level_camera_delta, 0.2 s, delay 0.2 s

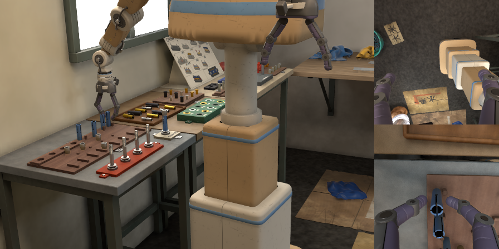R -340 597 2033, 0 100 0, 88 0 -47, 28, tips 0 -23 146, 0 22 147. L 231 226 1148, 0 100 0, -84 0 54, 126, tips 0 75 146, 0 -74 147. Base. Camera 641, -1 30 95, 100 3 0

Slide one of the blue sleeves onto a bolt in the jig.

R499503500500500500500t500500500i500500500 L499500500500500500500 B500500500
